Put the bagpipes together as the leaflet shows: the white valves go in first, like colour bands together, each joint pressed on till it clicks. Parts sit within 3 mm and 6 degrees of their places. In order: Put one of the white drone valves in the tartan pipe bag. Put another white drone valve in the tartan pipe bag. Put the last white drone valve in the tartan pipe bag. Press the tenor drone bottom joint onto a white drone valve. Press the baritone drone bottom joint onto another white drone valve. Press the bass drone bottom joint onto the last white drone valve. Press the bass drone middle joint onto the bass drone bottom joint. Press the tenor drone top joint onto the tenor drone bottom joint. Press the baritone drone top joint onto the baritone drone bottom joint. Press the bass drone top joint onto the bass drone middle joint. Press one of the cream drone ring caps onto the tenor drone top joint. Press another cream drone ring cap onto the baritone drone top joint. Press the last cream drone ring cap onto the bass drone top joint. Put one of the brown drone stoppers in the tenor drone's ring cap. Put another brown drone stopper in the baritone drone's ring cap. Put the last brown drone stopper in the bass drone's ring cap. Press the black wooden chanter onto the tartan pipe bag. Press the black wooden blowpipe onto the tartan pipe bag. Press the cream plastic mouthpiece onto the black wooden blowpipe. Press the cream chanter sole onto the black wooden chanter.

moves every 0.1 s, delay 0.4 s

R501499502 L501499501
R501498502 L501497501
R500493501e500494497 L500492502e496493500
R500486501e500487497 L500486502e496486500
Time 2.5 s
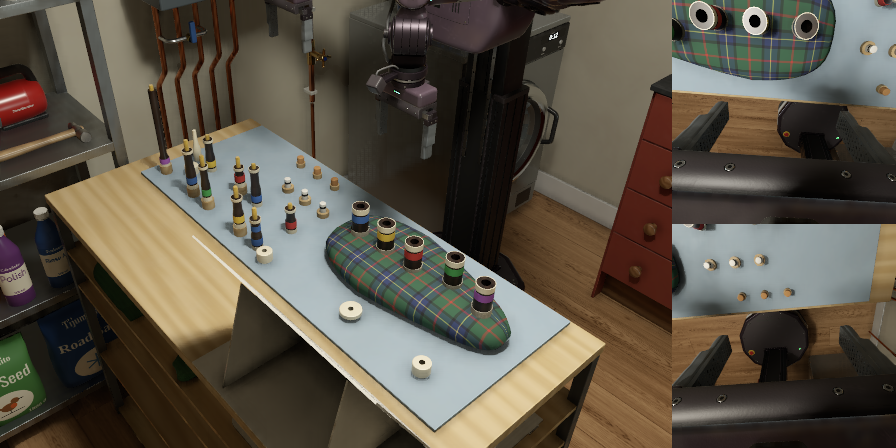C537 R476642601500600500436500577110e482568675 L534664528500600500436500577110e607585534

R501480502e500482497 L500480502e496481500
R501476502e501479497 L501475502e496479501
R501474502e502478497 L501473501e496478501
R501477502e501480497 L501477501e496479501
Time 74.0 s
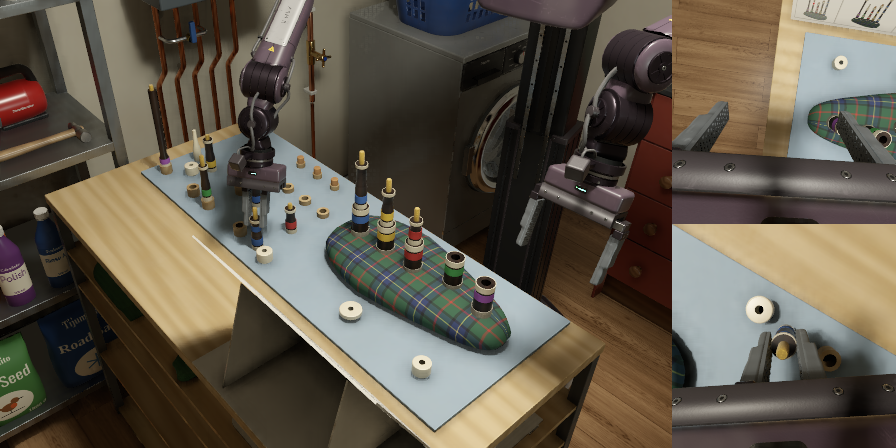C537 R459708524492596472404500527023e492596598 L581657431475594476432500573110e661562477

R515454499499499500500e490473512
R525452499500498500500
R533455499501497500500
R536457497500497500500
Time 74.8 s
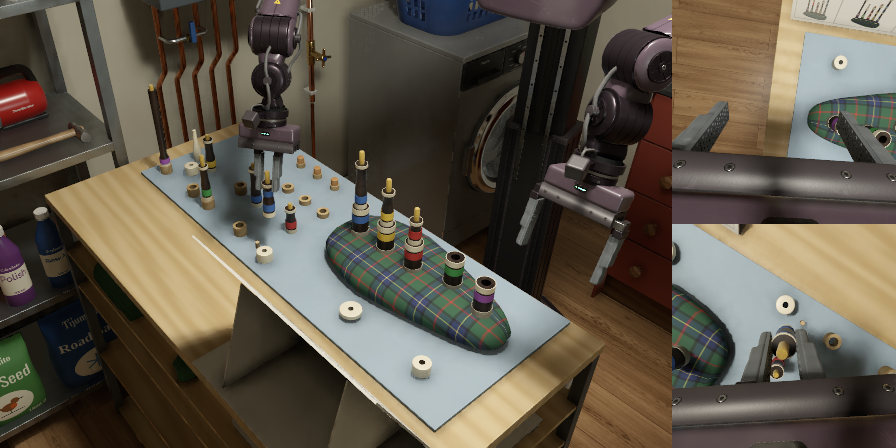C537 R471681522492595471403499524023e487579610 L581657432475594476432500573110e661562477

R539458500500496499500
R540460499500497499500
R540463498500497500500
R538471497e503487485
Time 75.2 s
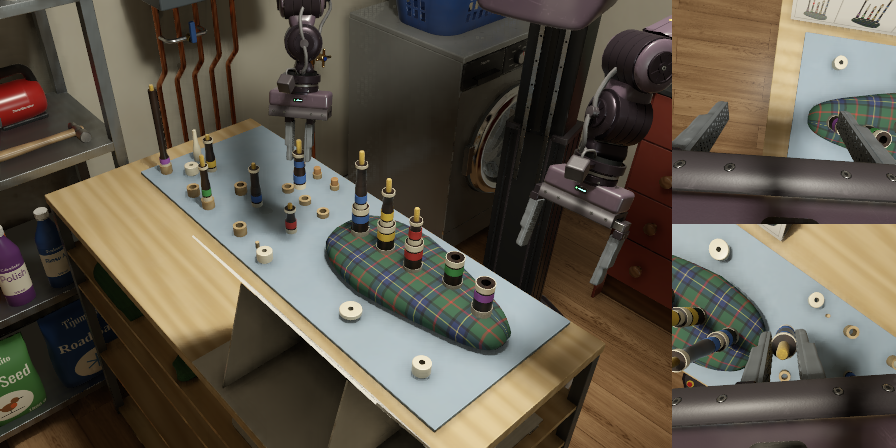C537 R487663521494595471402499518023e486572613 L581657431475594476432500573110e661562477

R533481496501498500500e503488484
R524492497
R515501499
R507503500
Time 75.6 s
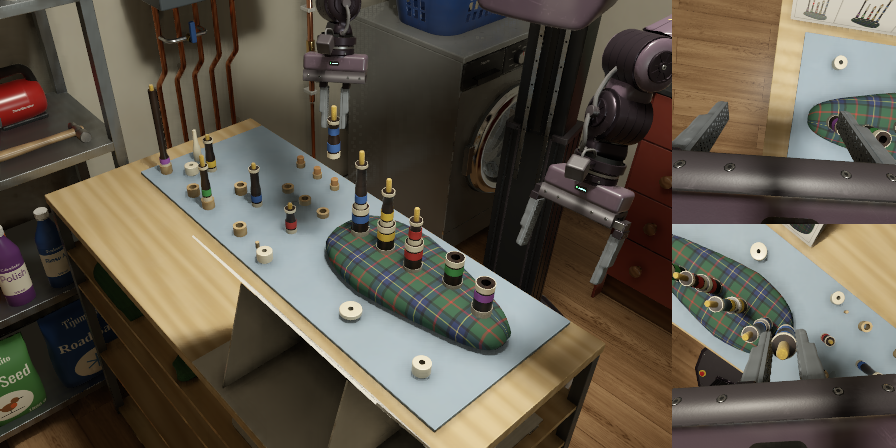C537 R504647520496595470401500514023e487566610 L581657432475594476432500573110e661562477

hold
hold
hold
hold
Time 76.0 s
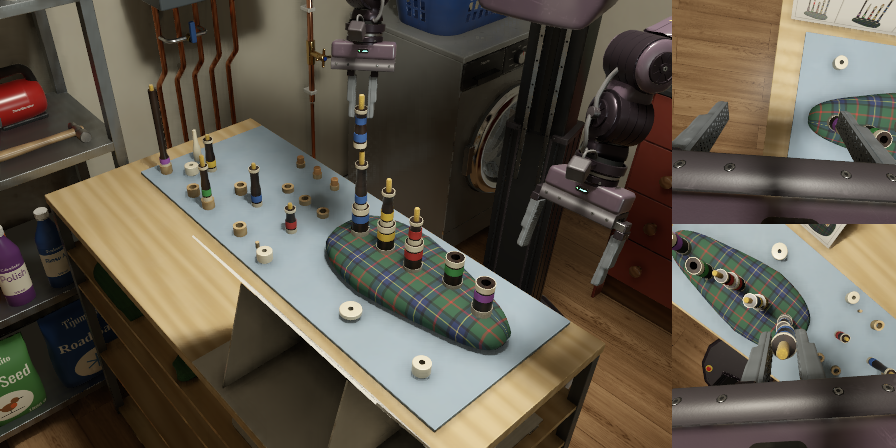C537 R513644519496596471401500512023e488565606 L581657431475594476432500573110e661562477

R500501501
R500503501
R500504501
R500505501
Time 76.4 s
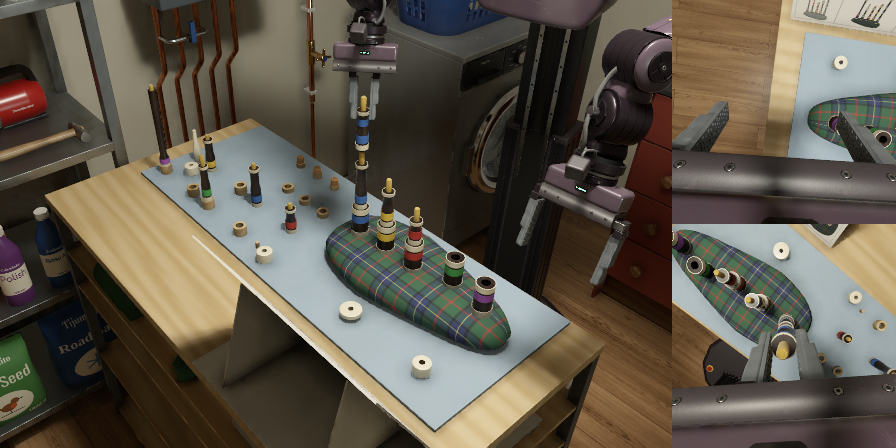C537 R513644519496596471401500512023e488565606 L581657432475594476432500573110e661562477

R500505501
R501505502
R500505502
R500505502
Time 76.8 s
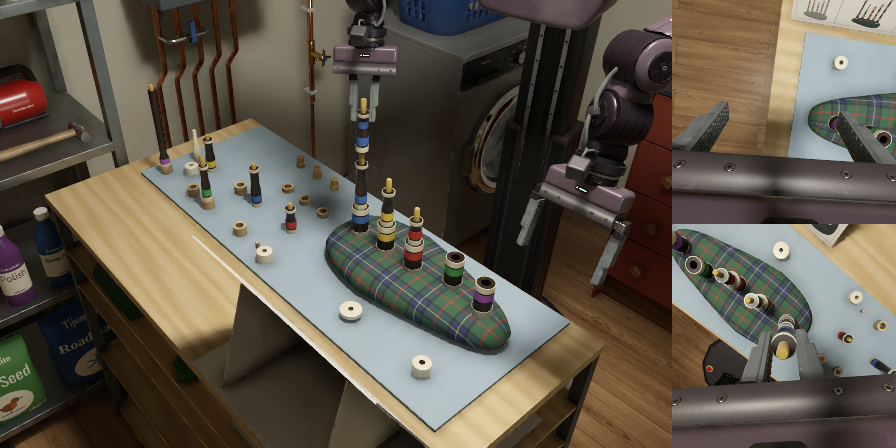C537 R513646518496596471401500512023e488566605 L581657431475594476432500573110e661562477

R500505501
R500505502
R500506502
R500507501
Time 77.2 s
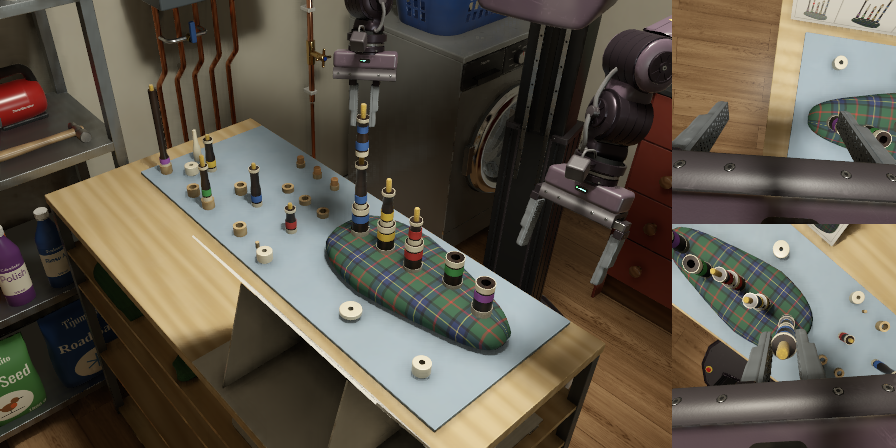C537 R513648518496596471401500512023e487567605 L581657431475594476432500573110e661562477

R501507501
R501507502
R500509502
R500510502
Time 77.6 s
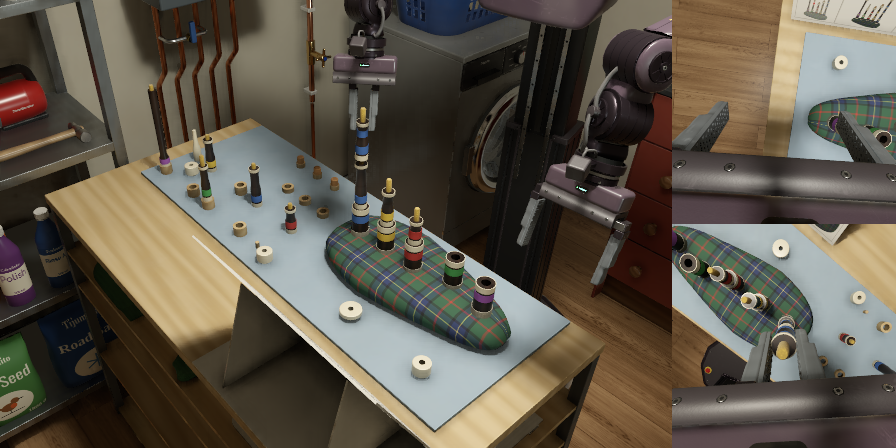C537 R513651518496596471401500512023e487568605 L581657431475594476432500573110e661562477

R500509502
R500507502
hold
hold
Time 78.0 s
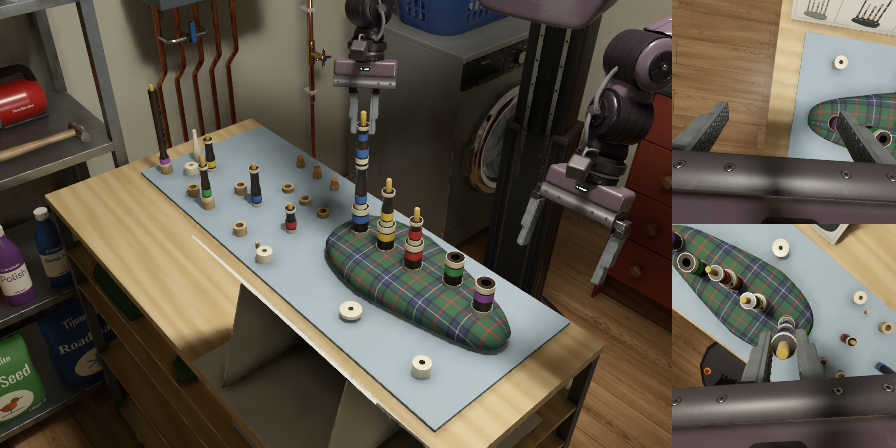C537 R513653518496595470401500512022e487569605 L581657432475594476432500573110e661562477

hold
R500503502
R500500502500500499524
hold
